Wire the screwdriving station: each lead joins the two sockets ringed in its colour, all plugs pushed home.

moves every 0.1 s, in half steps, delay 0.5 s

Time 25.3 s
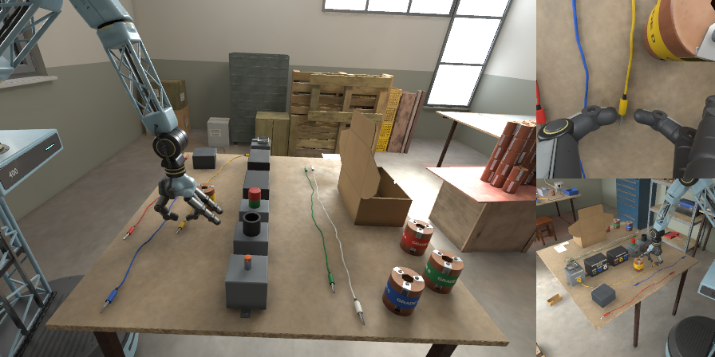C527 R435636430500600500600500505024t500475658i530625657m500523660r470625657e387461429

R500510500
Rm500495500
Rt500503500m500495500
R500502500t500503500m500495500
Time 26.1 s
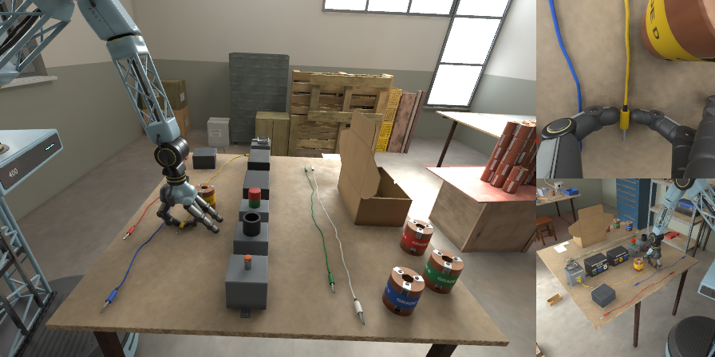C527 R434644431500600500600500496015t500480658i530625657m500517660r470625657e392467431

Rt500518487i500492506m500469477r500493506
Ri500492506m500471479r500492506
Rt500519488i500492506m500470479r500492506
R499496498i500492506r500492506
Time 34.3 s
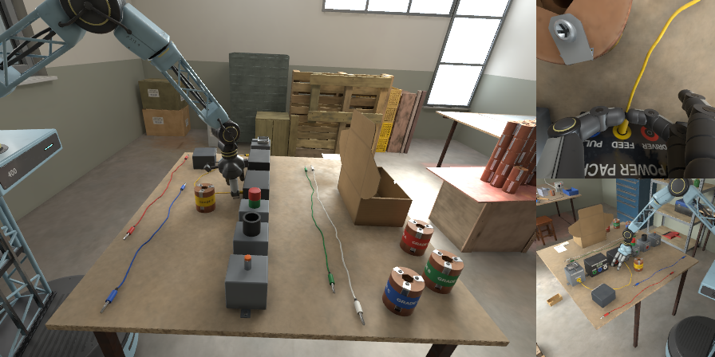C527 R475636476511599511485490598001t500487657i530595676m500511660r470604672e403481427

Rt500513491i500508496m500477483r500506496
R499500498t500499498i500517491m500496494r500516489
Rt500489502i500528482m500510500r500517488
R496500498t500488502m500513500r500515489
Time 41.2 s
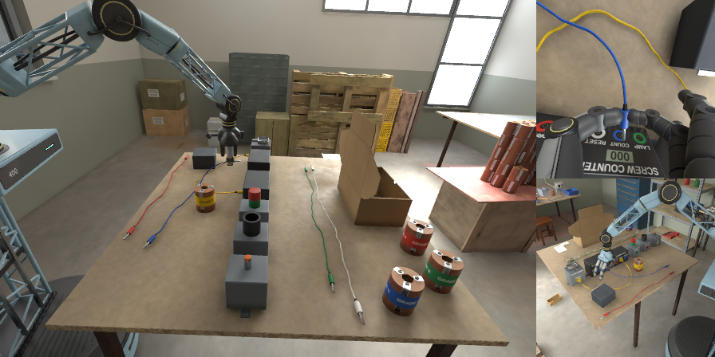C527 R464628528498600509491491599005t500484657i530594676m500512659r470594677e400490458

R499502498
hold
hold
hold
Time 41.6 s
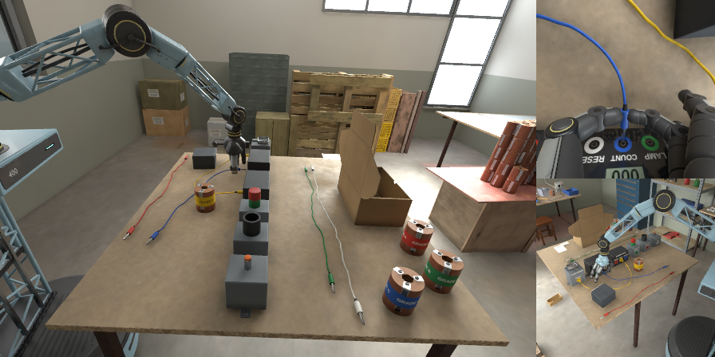C527 R469635529500600510500490600005t500484657i530594676m500512659r470594677e402495459

hold
R502498499500502500500
R504498499
R506498501
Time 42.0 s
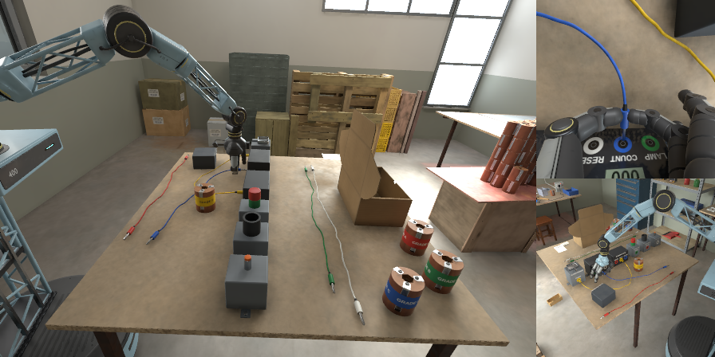C527 R469636529500599510500490599005t500484657i530594676m500512659r470594677e402495459

R506500501
R507500499
R509500498
R510500500
R511500501
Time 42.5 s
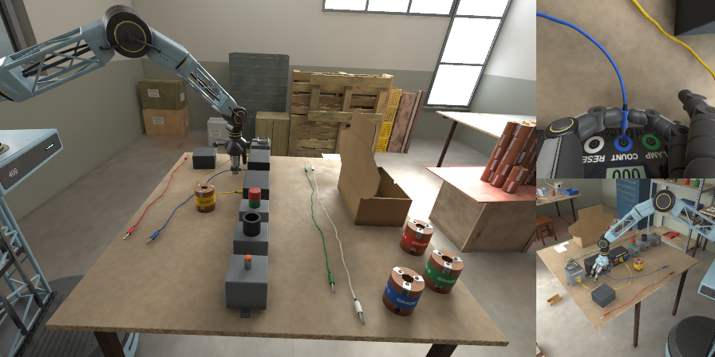C527 R469636529500599510501490599005t500484657i530594676m500512659r470594677e402496459

R511498501
R510498500500498497500
R510498500501494494500
R510498500501492492500
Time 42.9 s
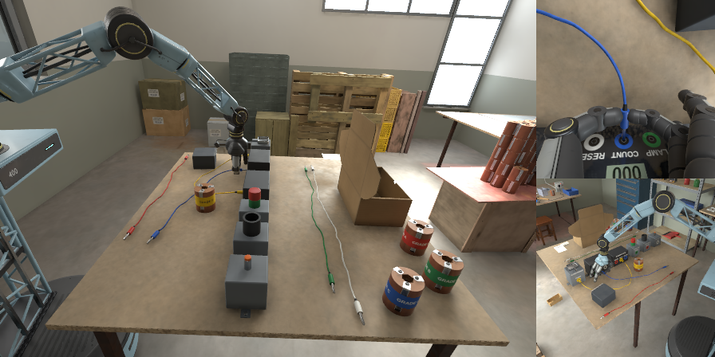C527 R471636529500599510501490599005t500484657i530594676m500512659r470594677e403497459

R512498498500490490500
R513498500500490490500
R514498501500492490500
R511498501501492492500
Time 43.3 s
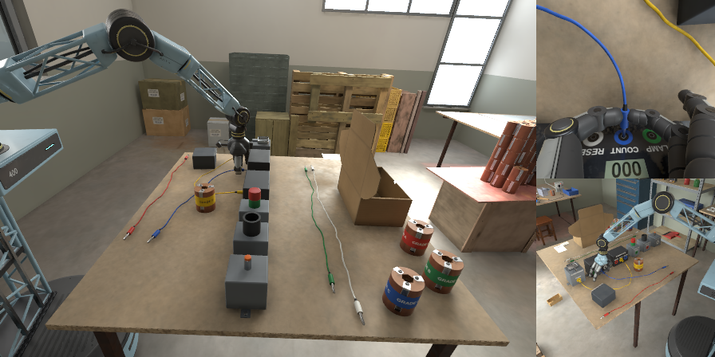C527 R473636529501599510499490599005t500484657i530594676m500512659r470594677e403497459

hold
R506498501
hold
R506498501
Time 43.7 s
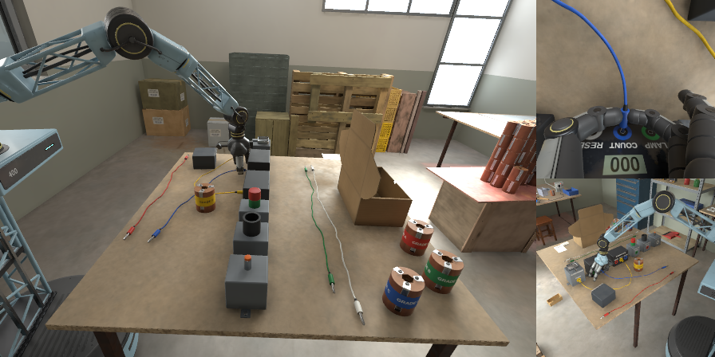C527 R475636529507599510492490599005t500484657i530594676m500512659r470594677e402496460

Rt500515491m500477485
Rt500505498m500491496
R503500500500500500500t500499500m500499500
R500500500m500500499
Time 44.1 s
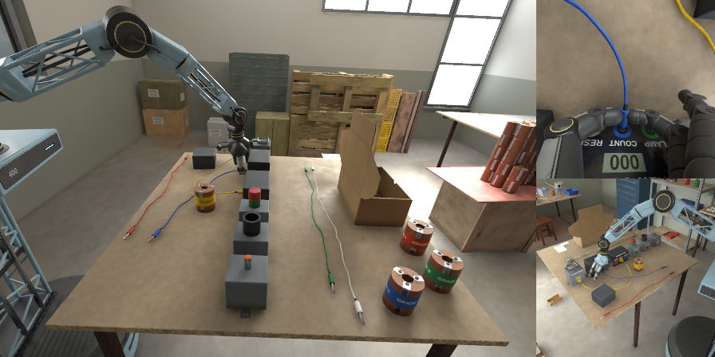C527 R476636529509599511490490599005t500483657i530594676m500512659r470594677e402496460

R496502498499498498500t500499499m500500499
R486502499499494496500m500500499
R479502499501490494500t500504499i500530482m500495498r500529481
R479502499t500512495i500525486m500482490r500524485
R486502499t500519490i500513493m500472481r500513492
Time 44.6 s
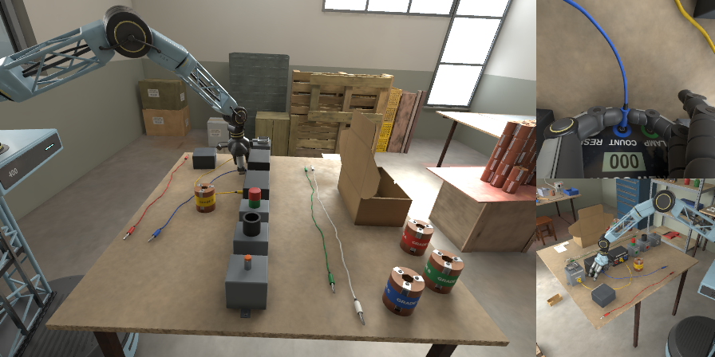C527 R476635529509599511490490599007t500482658i530594676m500513660r470594677e402495460

R493502501500498500500t500519489i500494504m500472480r500492505
Rt500517490i500492506m500474482r500492505
Ri500492505r500492505
Rt500519488i500492505m500471478r500492505
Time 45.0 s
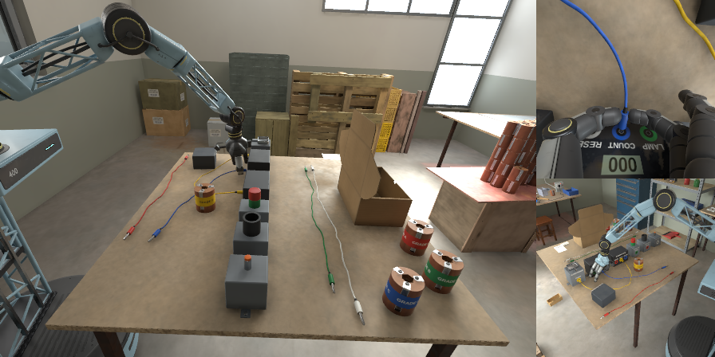C527 R473636529512599511485490598007t500482657i530608669m500513659r470607670e400492460

Rt500520487i500494504m500469476r500493504
Ri500494504r500492504
Rt500521487r500492504
R506500501i500498501m500468475
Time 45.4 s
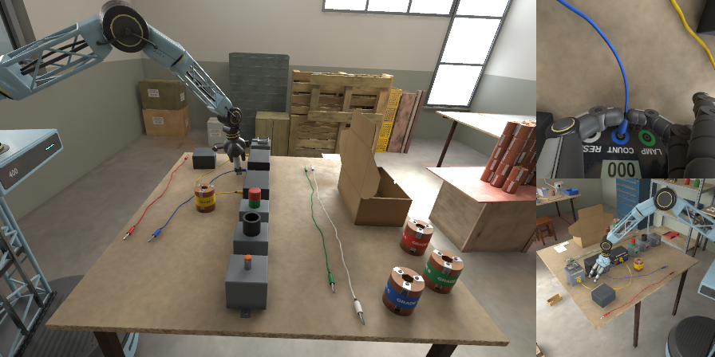C527 R472636529512599512484490598003t500485657i530611668m500511660r470608669e400492460

R511500501
R518498500
R524498501
R530498501t500521486i500499500
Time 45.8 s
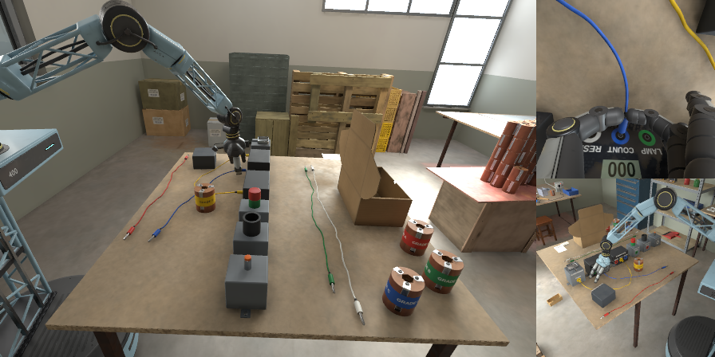C527 R472636529512599512484490598002t500485657i530603673m500511660r470600673e400492460

R534498500
R541498500
R531500500i500497501
R530500501i500496502
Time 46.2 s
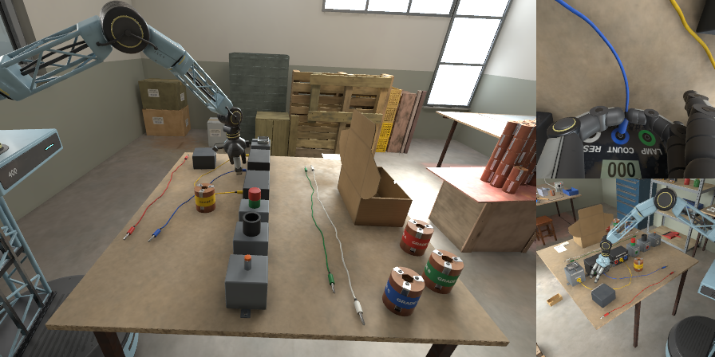C527 R473636529511599511484490598002t500486657i530602674m500511660r470595676e401493460

hold
Ri500496502
R531500500
R527500501
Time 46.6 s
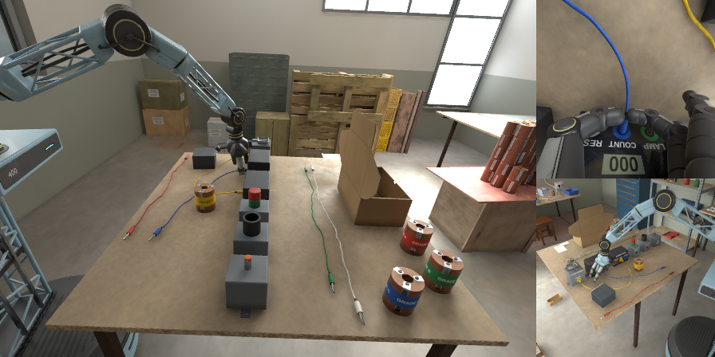C527 R475636529511599511484490598002t500486657i530600674m500511660r470595676e402495459

R513500500
R500500500
R494500499
Rt500520487m500468476
Rt500513491i500508496m500477483r500507496
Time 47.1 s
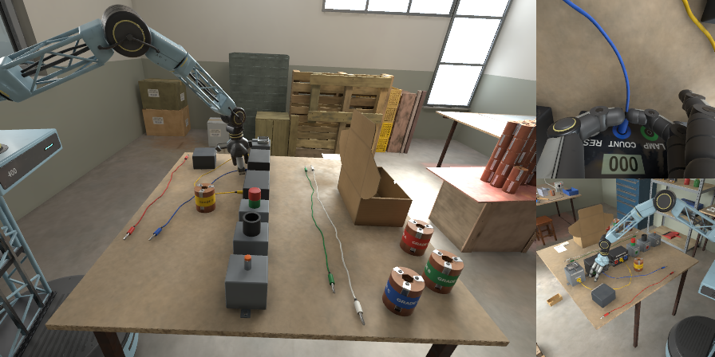C527 R475636529511599511484490598002t500486657i530595676m500511660r470595676e402495459

R500500500t500499498i500520488m500495494r500520489
R498500501t500489502i500521487m500510500r500522487
R496500501t500488502i500516489m500512500r500521486
R494498499t500488502i500514490m500513501r500514489
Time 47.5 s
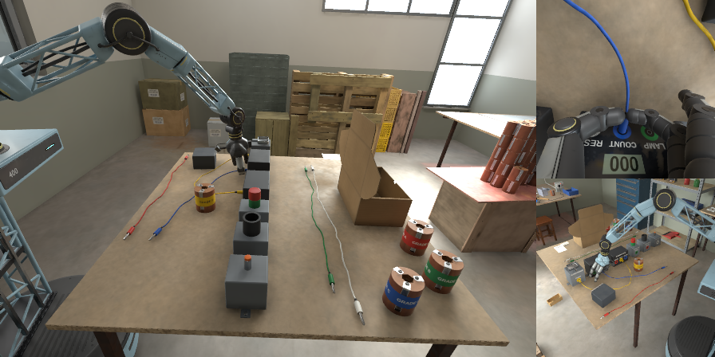C527 R475636528512599512485490598001t500487657i530595677m500511660r470595676e401494459

R497496497t500494500i500510492m500507501
R499496498t500499499m500502500
R497494497m500499500
R492482494500502500500
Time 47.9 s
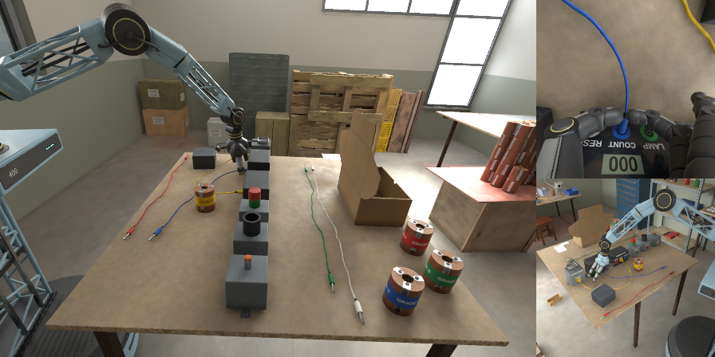C527 R475636529512599512484490598014t500480658i530615665m500517659r470616664e401494460

R484466484500504500500
R471444464498516501500
R462428441498530501500
R454424422498540501500
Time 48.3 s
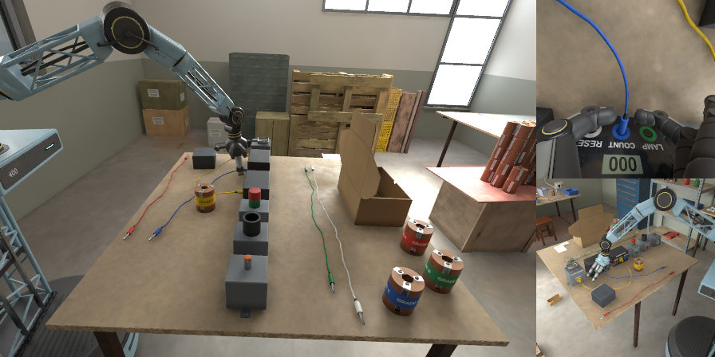C527 R474635529512599512484490598026t500475658i530624657m500524660r470625657e401493459

R451432409498548504500
R446448400498554507500
R444464394498558507500
R443480389498562507500
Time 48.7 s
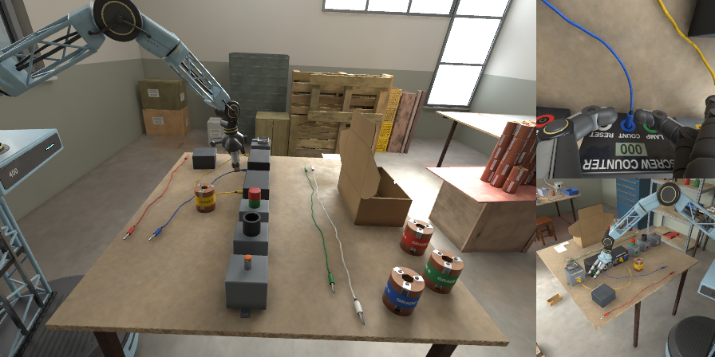C527 R469625521513599510495491599024t500475658i530625657m500523660r470625657e394480456

R443490389496564508500
R443498389498564507500
R443500389498566507500
R443500389501566507500
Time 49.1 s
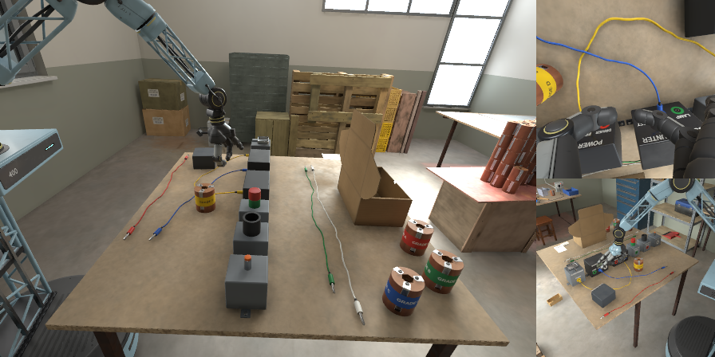C527 R458613501513599505533491594024t500475658i530625657m500523660r470625657e382463450

R444500391501564507500
R443506389501564507500
R443512389502564506500
R444526391502562506500
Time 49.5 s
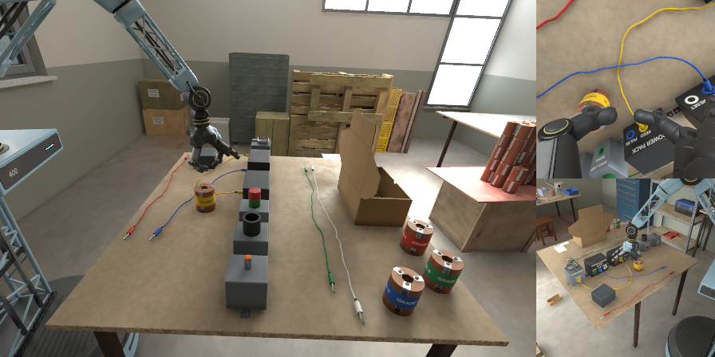C527 R446612477509600499573494569024t500475658i530625657m500523660r470625657e373453447

R445538392502558506500
R449554400503554503500
R451566406503548503500
R454572416503540503500
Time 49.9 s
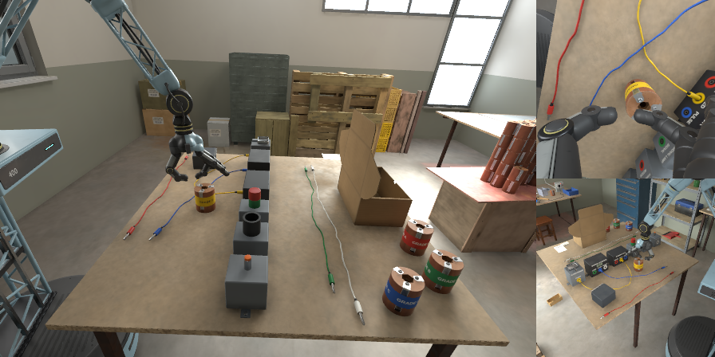C527 R434613454504600498596496527024t500475658i530625657m500523660r470625657e368448440

R462568428501532502500
R473550452500520500500
R487532477
R496516493
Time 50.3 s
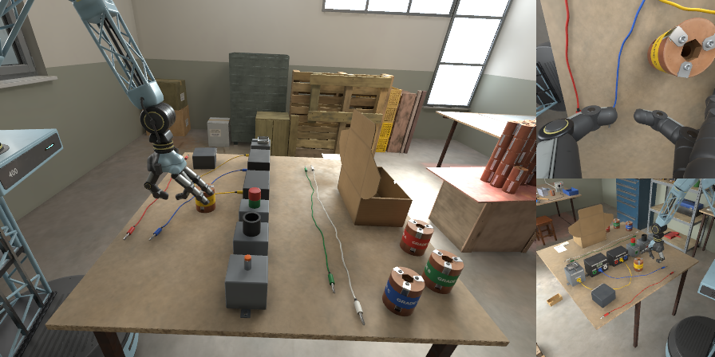C527 R423624432501600499599499487024t500475658i530625657m500523660r470625657e373450432

R499510496
hold
hold
hold
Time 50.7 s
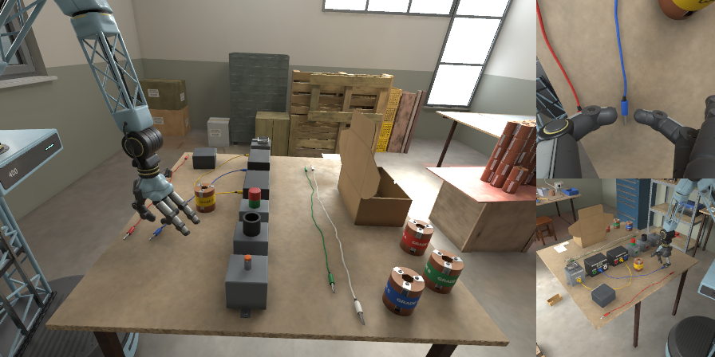C527 R417635421500600500596500471024t500475658i530625657m500523660r470625657e382456425

hold
R500516500500492500500
R500532503500484500500
R500536503
R500530500t500501500m500499500
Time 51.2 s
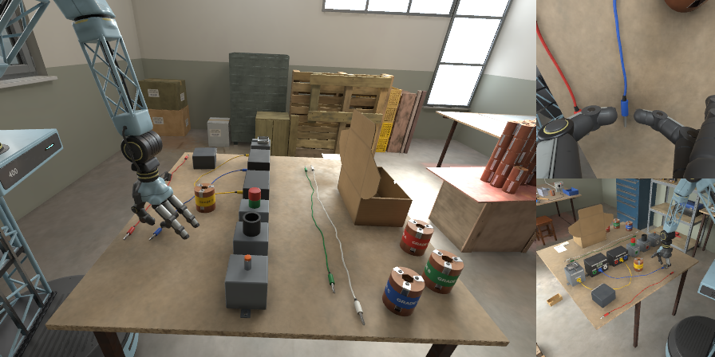C527 R417637421500600500596500472024t500475658i530625657m500523660r470625657e383456424

R500518500t500504500m500495500
R500510500
R500504500t500504500m500495500
Rt500503500m500495500
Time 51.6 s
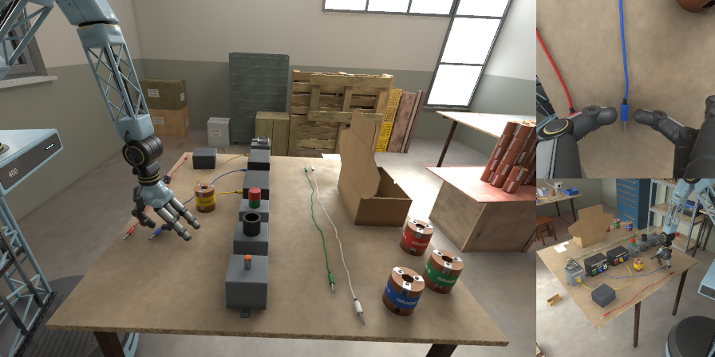C527 R417642421500600500598500479024t500475658i530625657m500523660r470625657e387460424

R500502500t500503500
R500502500500498500500m500496500
Rt500503501m500496501
Rt500499500m500500501
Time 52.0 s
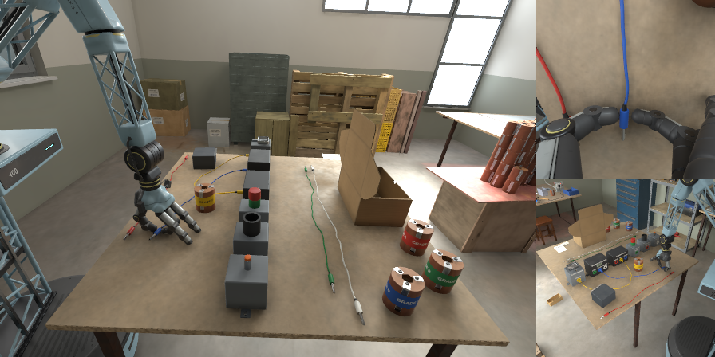C527 R417644421500600500598500479017t500478657i530625657m500518660r470625657e389462423

Rt500506497i500497503m500489494r500497503
Rt500514491i500493506m500478485r500493506
Rt500519488i500493506m500471478
Ri500492506m500473480r500492506
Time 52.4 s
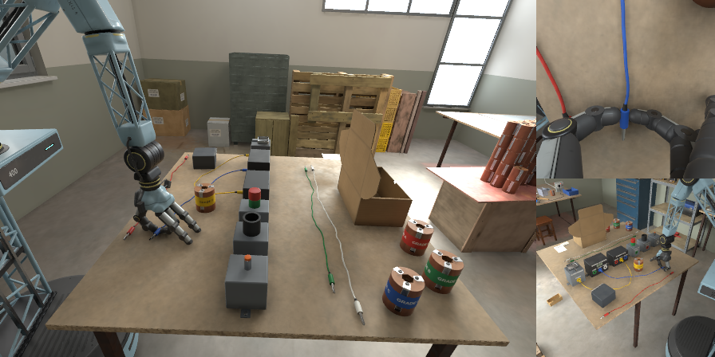C527 R417644421500600500598500480011t500481657i530625657m500514660r470625657e389462423

Rt500520489i500492506m500472481r500492506
R500484503501498502500i500492506r500492506
R502462506501496502500i500492506r500492506
R509432514500484500500t500519488i500492505m500471479r500492505
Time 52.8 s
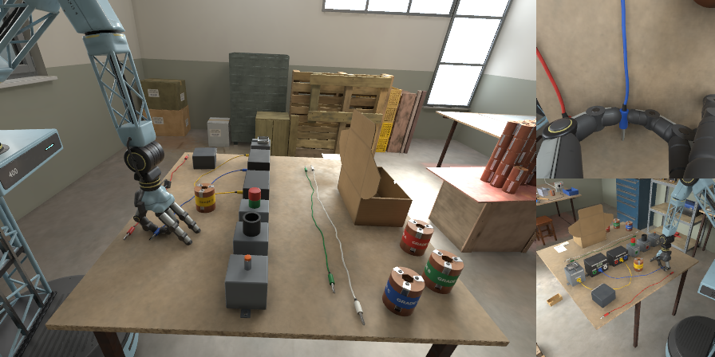C527 R417644421500600500598500479006t500482656i530621660m500511658r470621661e389463423

R515408524499470498500i500492505r500492505
R522394533499458498500i500492505r500492505
R527392542500452497500i500492505r500492505
R537406555500446497500i500492505r500492505
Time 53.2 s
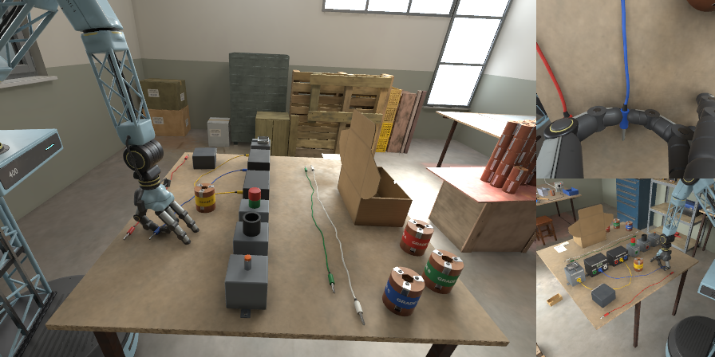C527 R417641422501600500598499481005t500484657i530613666m500512659r470613666e386460423

R546424571500442497500i500493504r500494503
R556448584502440496500
R561472590502438496500
R562488591505438496500r500498501
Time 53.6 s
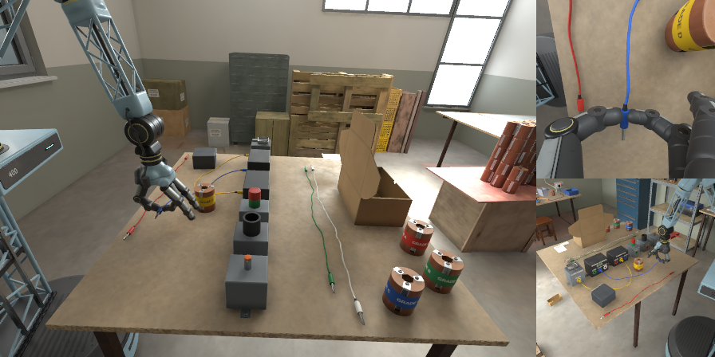C527 R422620428503600500600497509005t500484657i530604672m500512658r470604672e369446425

R563498593505438496500
R568500589505438496500
R572502588505440496500
R584512568506440498500
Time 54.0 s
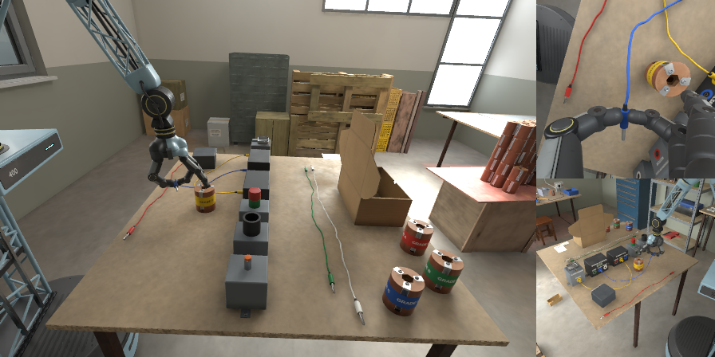C527 R432608445505600502586494550005t500484657i530598675m500512658r470598675e365443426

R594526542506440498500
R587556514506444498500
R567588499506450498500
R544604487506458498500
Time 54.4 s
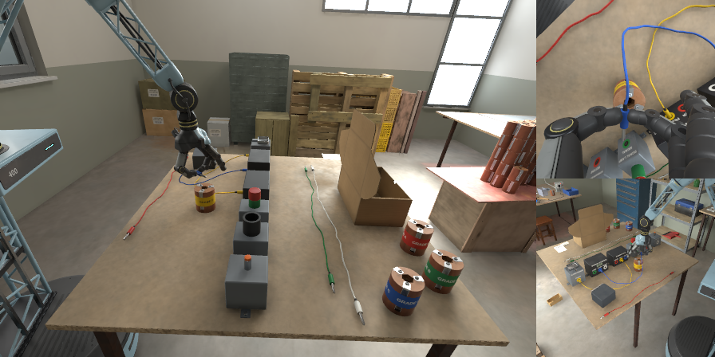C527 R447607465505600507555491583005t500484657i530597676m500512658r470596676e375450426

R530600473506466498500
R514576470504480499500
R505546478502492499500
R500522487
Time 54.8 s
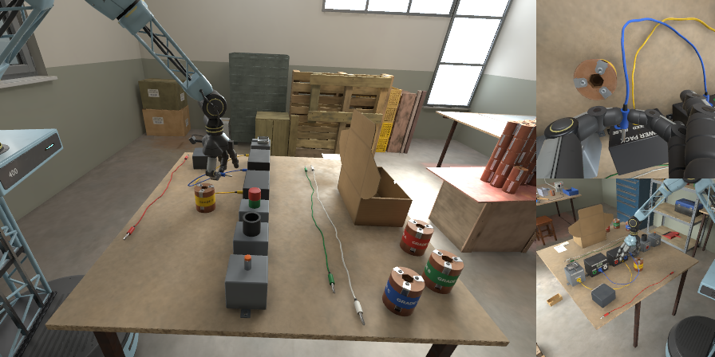C527 R464618470501599512516488598005t500484657i530597676m500512658r470596676e393466421

R499510493
R501504494
hold
hold
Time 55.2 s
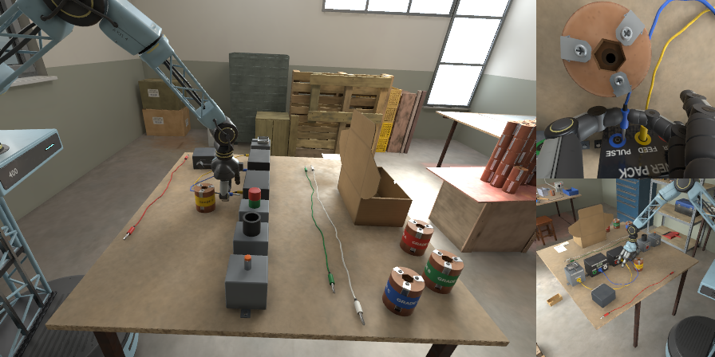C527 R468634466499599515499485599005t500484657i530597676m500512658r470596676e403479414

hold
R502500499
R505502496
R506502495
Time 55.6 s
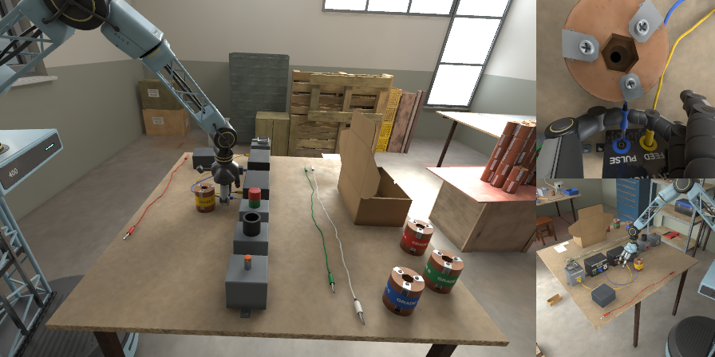C527 R468635465500599515500485599005t500484657i530597676m500512658r470596676e403480414

R506500495
R507498496
R507500499
R508500501
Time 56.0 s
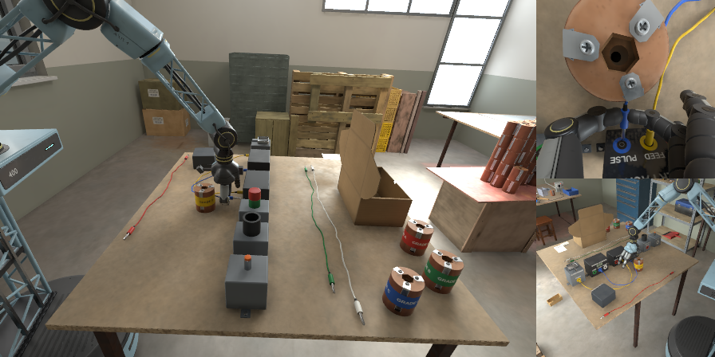C527 R469636464500599515500485599005t500484657i530597676m500512658r470596676e403480414

R508500501
R510500500
R510500500
R510500500
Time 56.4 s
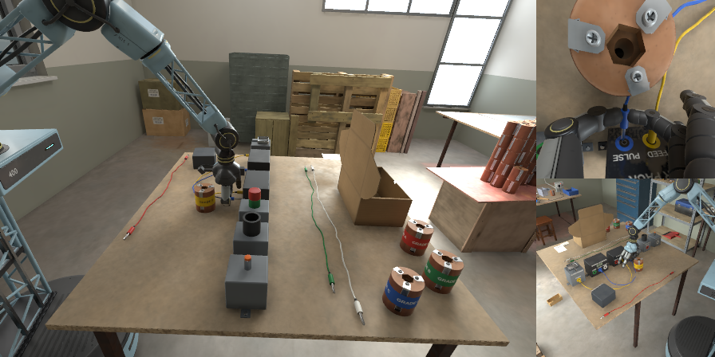C527 R470636464500599515500485599005t500484657i530597676m500512658r470596676e404481413

R512500498
R512500498502496496500
R510500500501492492500
R510498500501492489500
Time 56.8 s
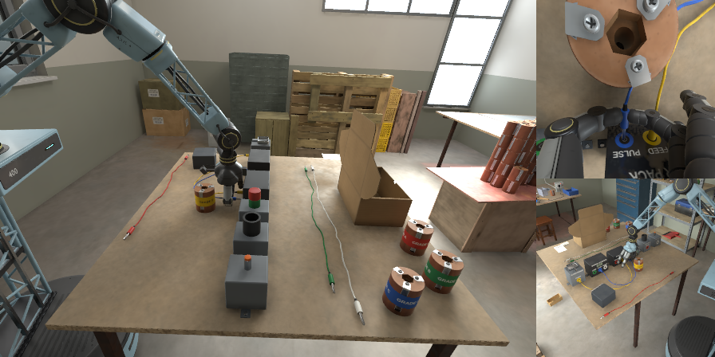C527 R472636464500599515500485599005t500484657i530597676m500512658r470596676e405482413

R513498500501492489500
R516498497500492490500i500499500m500471480r500499500
R514498499501494492500
R516498500501496494500
